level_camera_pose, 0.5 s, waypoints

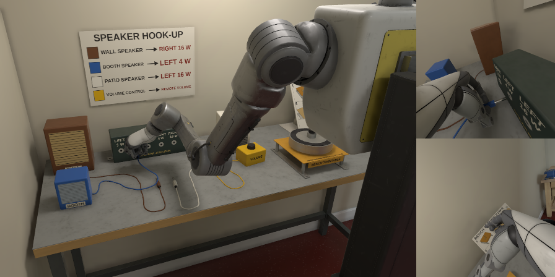R 509 215 1265, -73 50 47, 60 12 79, 104, tips 9 -10 133, 25 112 135, 7 113 135, -11 113 131. L -279 623 1126, -12 95 28, 92 0 39, 0, tips 18 -39 123, 21 -60 124, 7 -49 68, -11 -46 61. Base. Camera 675, 0 43 90, 100 -1 0
R627554566427550547560512579104t500500500i500500500m500500500r500500500 L430656532488595528592500539000t500500500i500500500m500500500r500500500 B500500500

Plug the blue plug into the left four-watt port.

L429655534488596524591501542000t503484493i501514492r500500501
